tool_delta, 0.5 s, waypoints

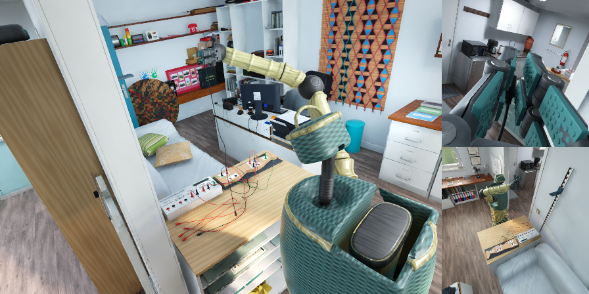R -98 158 1062, -26 -8 -96, -97 0 26, 11. Base. Camera 1954, -6 48 88, 99 13 0

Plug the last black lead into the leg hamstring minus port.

R500500500500500500489 B500500500
